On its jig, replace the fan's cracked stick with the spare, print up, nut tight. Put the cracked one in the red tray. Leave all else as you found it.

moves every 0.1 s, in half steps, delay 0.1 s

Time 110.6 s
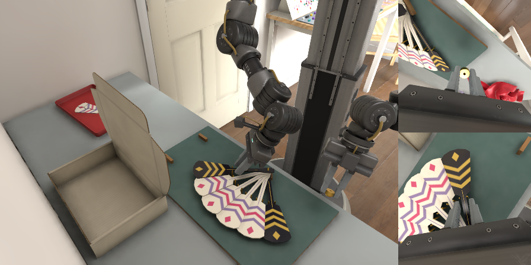C540 R520669403450587504506499600018e524597471 L573657368466588468587516453020e666604408

hold
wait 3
Le499504508
Le493510531
Le485516550
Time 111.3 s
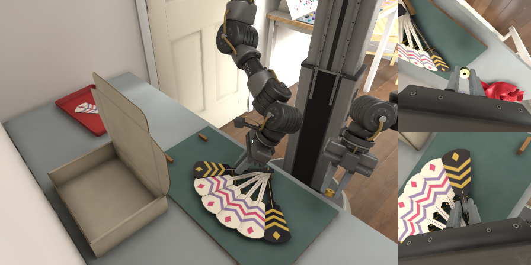C540 R520669403450587504506499600016e524597471 L573657368466588468587516453020e665605411

Le482516558
R498488502 L489498511502498498500e471516547
R496468504 L471496529507498491500e451514530
R486458516500496500500 L453494549514500484500e428514518
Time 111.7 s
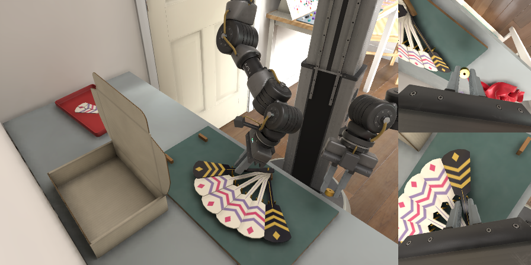C540 R520667403450587504506499600016e523597472 L572657370467589469587516453020e659608420

R471464533500486500500 L438492563520500480500
R454476557500478500500 L431490572522500478500
R442480575500470500500 L428488576521500476500
R433480586500466500500 L428486576521500476500
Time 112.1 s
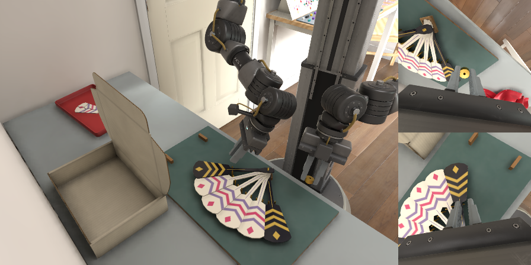C540 R514660410450587498495500600016e509599485 L560655383480596481589510455020e639610424

R431480588500466500500 L432488574521500476500
R431480586500466500500 L441492565522500478500
R433480586500466502500 L455498549518500482500
R438480579500468502500 L470508536513500489500
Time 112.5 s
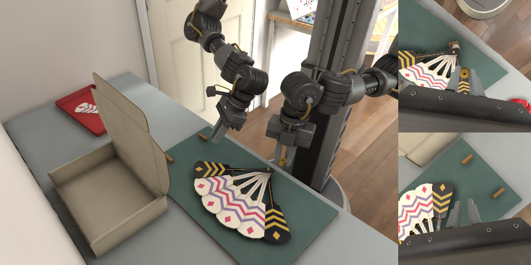C540 R500656428452587486472500596016e493597509 L547653396496600496590502456020e619607427

R447484568500474500500 L479520524
R463488548500482500500 L486522516502500498500
R484494524 L493516507
R496498504 L496508502
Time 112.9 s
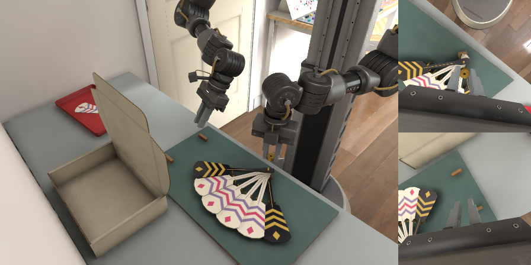C540 R491653440455586478456500590016e488593524 L543657401500600500590499456020e616606426

hold
hold
hold
hold
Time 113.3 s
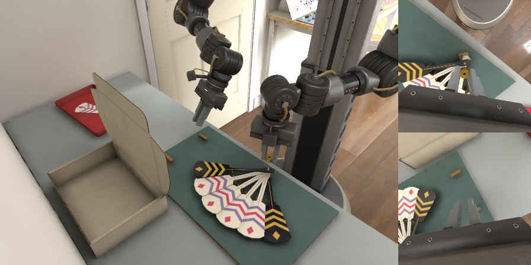C540 R490653440455586478456500590016e488593524 L542658401500600500590500456020e616606426

hold
hold
L502500498
hold
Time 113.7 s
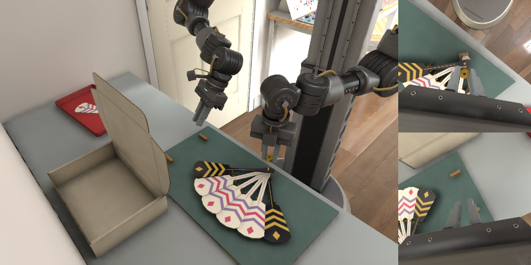C540 R490653440455586478456500590016e488593524 L542658401500600500590500456020e616606426

hold
hold
L502520502
L502538504
L502540504
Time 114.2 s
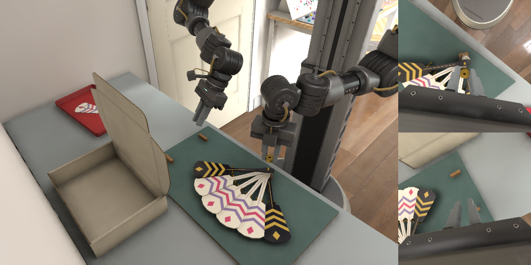C540 R490653440455586478456500590016e488593524 L543660401500600500590500456020e616606426

L500528502
L500520502
L500516500
L500510500
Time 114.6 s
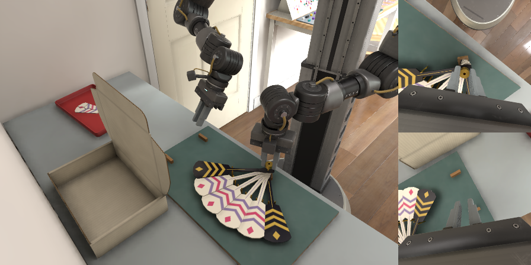C540 R490653440455586478456500590016e488593524 L543666402500600500590500456020e617606425

hold
hold
hold
L500500500
L500502500500508500500
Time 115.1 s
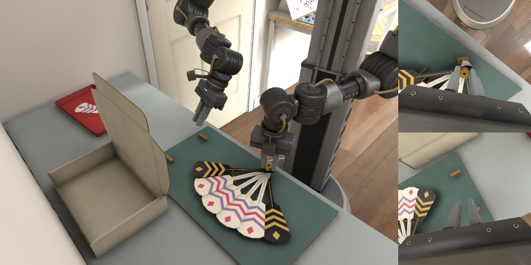C540 R490653440455586478456500590016e488593524 L543667402500600500590500456020e617606425

L500502500500546500500
L500500500500590500500
L500500500500614500500
L500500500500620500500
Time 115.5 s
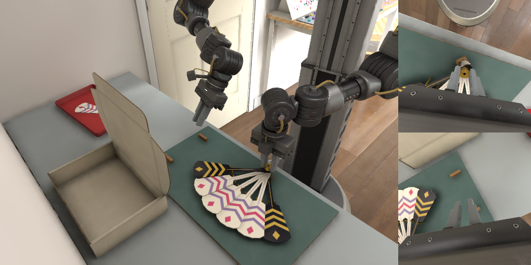C540 R490653440455586478456500590016e488593524 L543667402500600500557500418020e616606423

L500500500500620500500
L500500502500620500500
L500500502500618500500
L500500502500618500500
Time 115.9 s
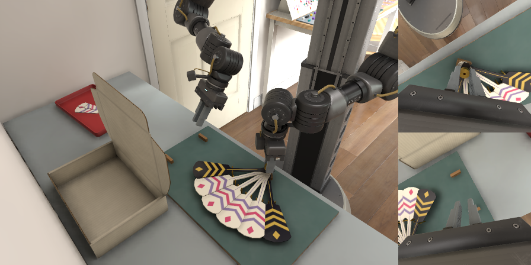C540 R490653440455586478456500590016e488593524 L543667401499600499477499403020e613605420

R500500502500498500500 L500500502500620498500
L500500504500620498500
L500500504502618500500
L500500504502620500500e488490479
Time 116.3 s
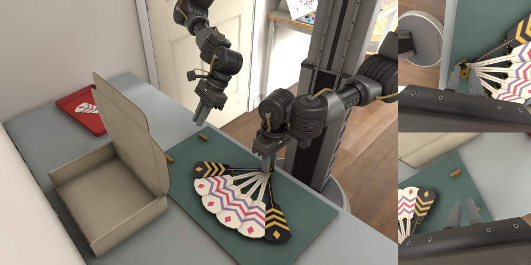C540 R490653440455586478456500590016e488593524 L543667401500600499412499452020e609602412

L502500504502620500500e493496493
L500500504500618500500
L501500506500620500500e485482459
L500500504500620498500
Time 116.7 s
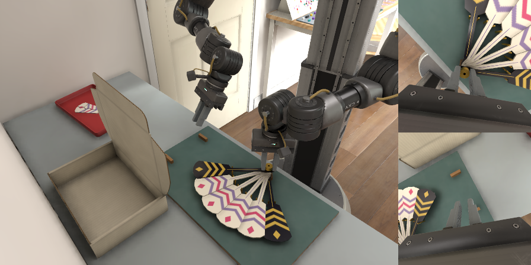C540 R490653440455586478456500590016e488593524 L543667401499600499406500533020e608600407

L500500504502620498500
R500498500 L502500504502618498500
L502500504502618500500e491478459
L502500504500620500500
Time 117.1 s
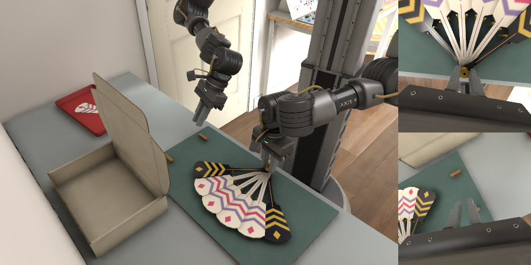C540 R490653440455586478456500590016e488593524 L543667401499600500462500592020e605594397

L502500504500620500500
L502500504500618498500
L502500502500620498500e487474471
L502500502500620498500
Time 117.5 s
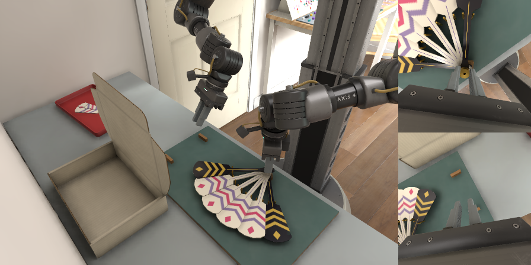C540 R490653440455586478456500590016e488593524 L543667402499600500543501590020e603589390

L500498502500620500500e477456454
L502500502500614500500e464438444
L502500500500580498500
L502500500500542498511e479470478
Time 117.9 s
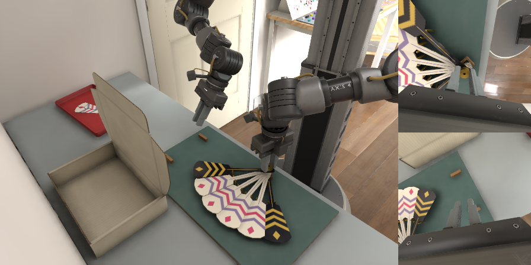C540 R490653440455586478456500590016e488593524 L543667402499600500593501538020e598580381

hold
hold
hold
hold
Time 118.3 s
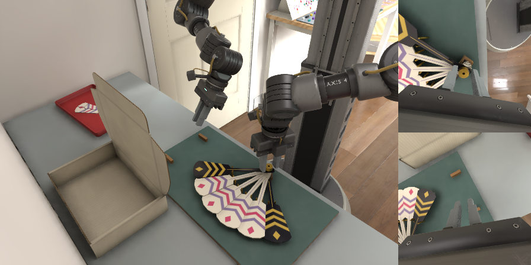C540 R490653440455586478456500590016e488594524 L543667402500600500595500532031e597579380

L498498500500500500500
hold
hold
hold
L500500500500454500500e500498500
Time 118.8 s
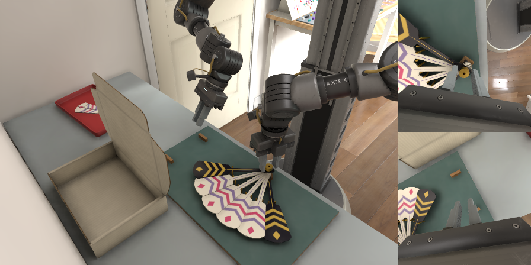C540 R490653440455586478456500590016e488594524 L543667402500600500595500532031e596578380

L500500500500408500500
L500500500500384500500
L502502500500380500500
L500502500500380500500
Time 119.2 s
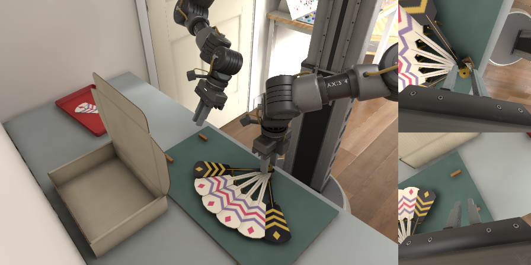C540 R490653440455586478456500590016e488593524 L543667402500600500559500581031e598581382

L500500500500380500500
L500500500500382500500
L500500500500380500500
L500500502500380500500
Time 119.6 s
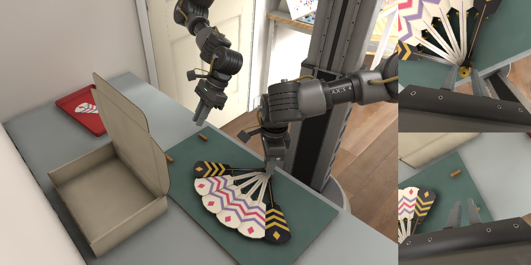C540 R490653440455586478456500590016e488593524 L543667402500600501480499598031e601586386

L500500500498380500500e516530532
L502500500498382500500
L502500500500382500500
L500500500500380500500e513526541
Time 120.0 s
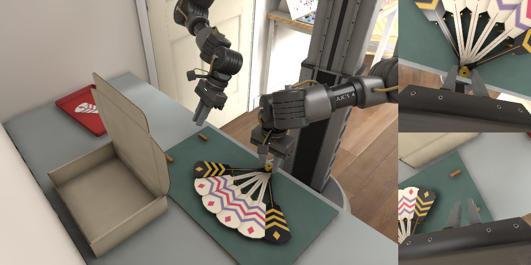C540 R490653440455586478456500590016e488593524 L543667402500600500414500551031e604592393

L500502500500380500500
L500502502500382500500e512530553
L498500500500380500500e516536571
L500500500500380500500e524542592
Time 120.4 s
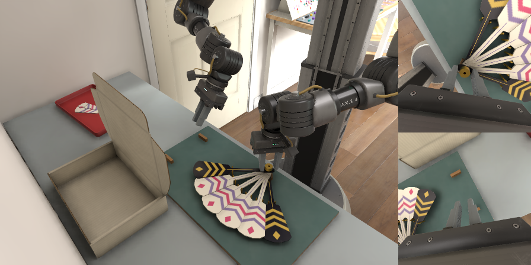C540 R490653440455586478456500590016e488593524 L543667402499600501404500470031e606598404

L502500500498380498500
L504500502498382498500
L500498500498382500500
L500500498498382502500
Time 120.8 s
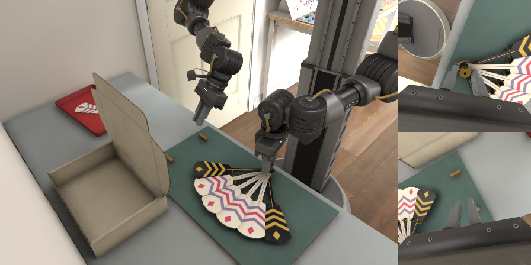C540 R490653440455586478456500590016e488593524 L543667402500600500458501409031e611603417

L500500500498382502500
L500500500498382500500
L498500500500380500500
L498500500500380500500
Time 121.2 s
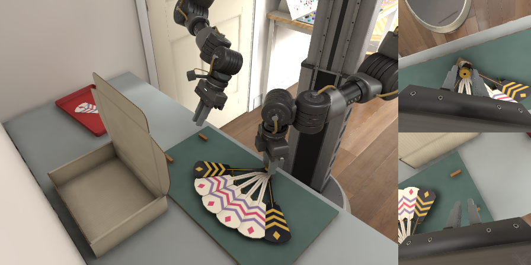C540 R490653440455586478456500590016e488593524 L543667402500600500539500408031e615606422

L500500500500388500500
L500500500498420500500
L500500500498456502500
L500500500498484502500
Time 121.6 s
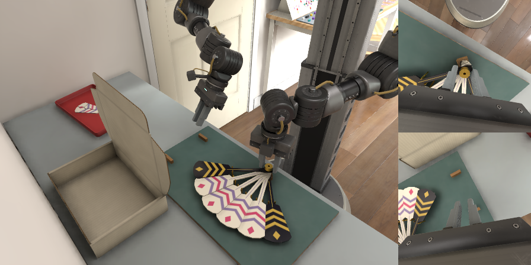C540 R490653440455586478456500590016e488593524 L543667402500600500588500452031e616606424

L502500500500496500500
hold
hold
hold
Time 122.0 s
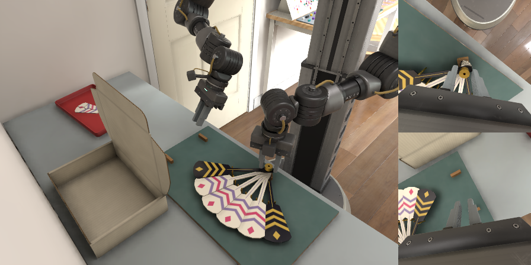C540 R490653440455586478456500590016e488593524 L543667402500600500590500456031e616606424

L500500500500500500469
hold
hold
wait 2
L500498500
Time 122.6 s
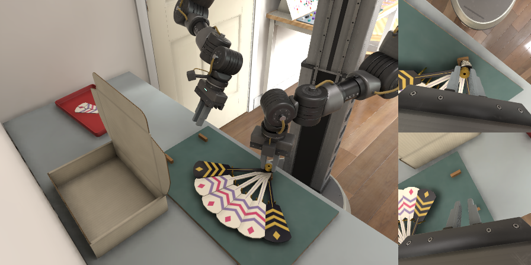C540 R490653440455586478456500590016e488593524 L543667402500600500590500456020e616606424

L500498500500524500500
L500500500500570500500
L500500500500604500500
L500500500500618500500
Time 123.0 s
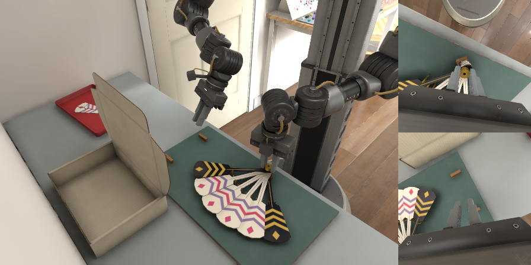C540 R490653440455586478456500590016e488593524 L543667402500600500565500424020e616606423

L500498500500620500500
L500498500500620500500
L498500500500618500500e479488470
L498500502500618500500
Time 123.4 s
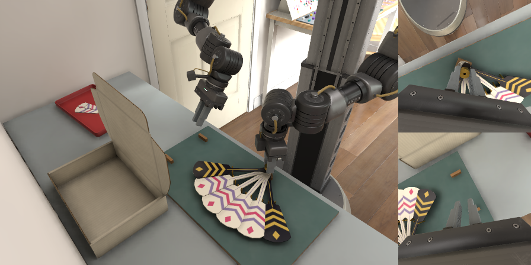C540 R490653440455586478456500590016e488593524 L543667402500600500487500401020e613604419

L500500502500620500500
L500500502500618500500
L500500502500618500500
L500500502500620500500
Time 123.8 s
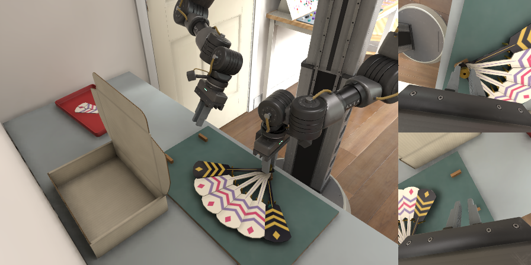C540 R490653440455586478456500590016e488593524 L543668401500600500417500444020e609601410

L500500502500618500500
L500500502500618500500e487476451
L500500504500618500500
L502500504500620500500
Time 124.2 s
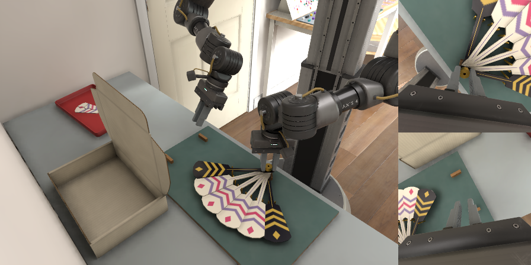C540 R490653440455586478456500590016e488593524 L542668401499600500403500523020e606596400

L502500504500620500500
L502500502500620498500e488476463
L500500502500620498500
L500500502500620500500
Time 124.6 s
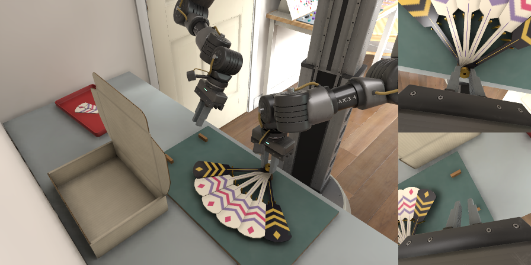C540 R490653440455586478456500590016e488593524 L543668401500600500453500588020e603591392

L500500502500618500500
L502500502500618500500e487476475
L502500502500618498500
L502500502500618498500
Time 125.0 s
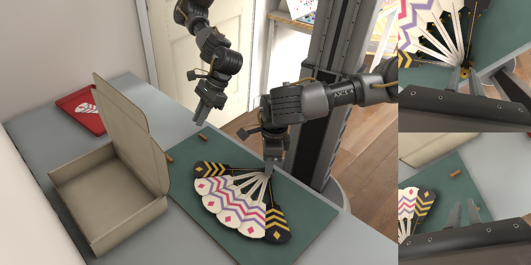C540 R490653440455586478456500590016e488593524 L543668402499600500534500594020e601586386

L500500500500620500500
L500498502500620500500e472458467
L500498500500598500500e466452467
L500500500500560498500
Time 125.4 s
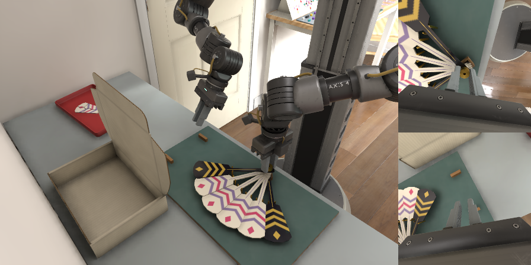C540 R490653440455586478456500590016e488593524 L543668402499600500591501542020e596578379

L500500500500524500511e485478490
L500500500500506500500
hold
hold
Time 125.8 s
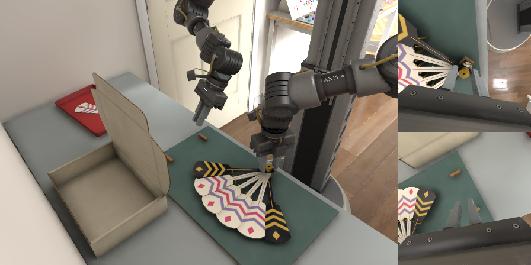C540 R490653440455586478456500590016e488593524 L543668402500600500595500532031e594575378

hold
hold
L500498500
hold
hold
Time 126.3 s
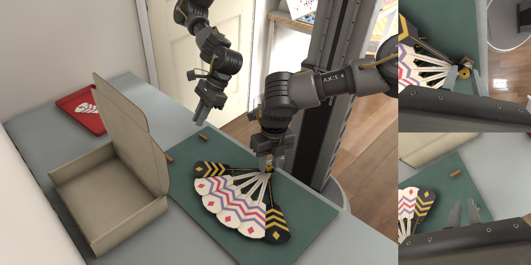C540 R490653440455586478456500590016e488593524 L543668402500600500595500532031e594575378

L500500500500454500500
L500500500500408500500
L500500502500382500500
L500500500500380500500
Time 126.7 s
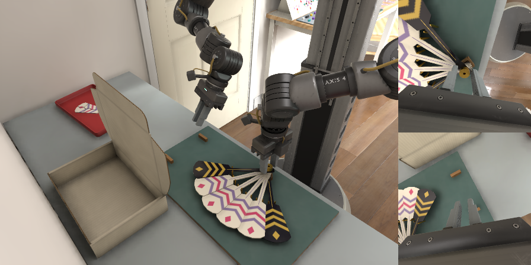C540 R490653440455586478456500590016e488593524 L543667402500600500567500574031e596578380

L500500500500380500500e521534524
L502500500500382500500
L500502502500380500500
L500502500500380500500
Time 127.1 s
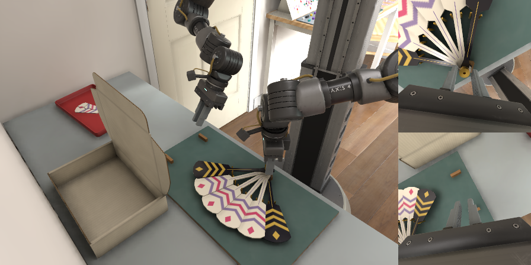C540 R490653440455586478456500590016e488593524 L543667402500600500490500600031e600584384

L500500500500380500500
L500500500500380500500
L500500500498380500500
L502500500498380500500
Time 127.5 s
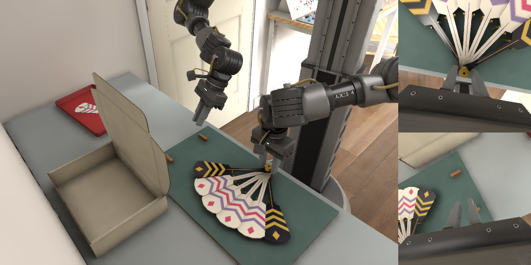C540 R490653440455586478456500590016e488593524 L543668402500600500419500559031e603589390

L500500500500382500500e512528539
L500500502500380500500
L500500502500382500500
L500500500500380500500
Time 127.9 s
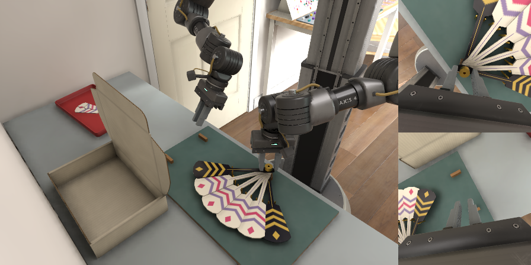C540 R490653440455586478456500590016e488593524 L543667402500600500402500480031e605595397

L498500500500382500500e514530557
L500500500500380500500e523540582
L502500502500380500500
L504500502500380500500
